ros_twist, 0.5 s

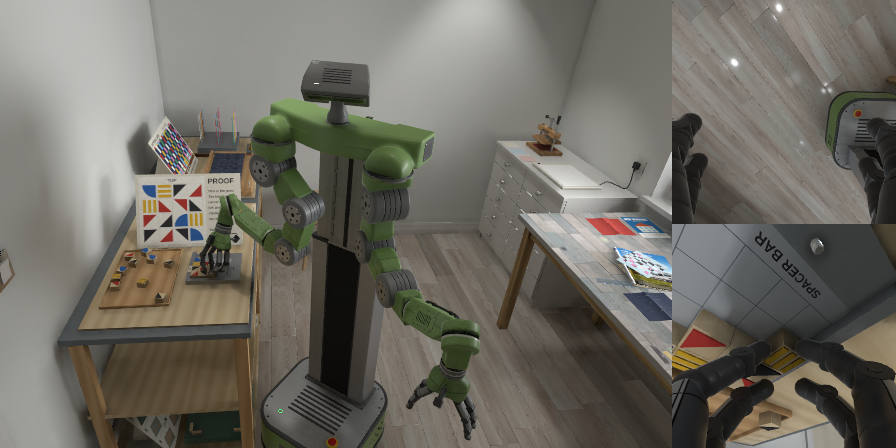R 167 -427 55, 42 -4 -91, 10 99 0, 18, tips 18 -17 146, 18 17 147, -18 17 147, -18 -17 146. L 346 532 140, 0 0 -100, 0 -100 0, 126, tips 18 74 147, 18 -74 147, -18 -74 147, -18 74 147. Base. Camera 1140 673 1094, -74 -44 -50, -53 84 5

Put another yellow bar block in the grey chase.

right_twist: {linear: {x: 0.073, y: -0.102, z: 0.040}, angular: {x: -0.23, y: 0.31, z: 0.31}}
right_gripper: {position: 0.037}
right_thumb: {thumb_x: 0.000, thumb_y: -0.015, thumb_z: 0.000}
right_index: {index_x: 0.000, index_y: 0.016, index_z: 0.000}
right_middle: {middle_x: 0.000, middle_y: 0.016, middle_z: 0.000}
right_ring: {ring_x: 0.000, ring_y: -0.016, ring_z: 0.000}
left_twist: {linear: {x: 0.000, y: 0.001, z: 0.000}, angular: {x: 0.00, y: 0.00, z: 0.00}}
left_gripper: {position: 0.126}
left_thumb: {thumb_x: 0.000, thumb_y: 0.000, thumb_z: 0.000}
left_index: {index_x: 0.000, index_y: 0.000, index_z: 0.000}
left_middle: {middle_x: 0.000, middle_y: 0.000, middle_z: 0.000}
left_ring: {ring_x: 0.000, ring_y: 0.000, ring_z: 0.000}
cmd_vel: {linear: {x: 0.000, y: 0.000}, angular: {z: 0.000}}
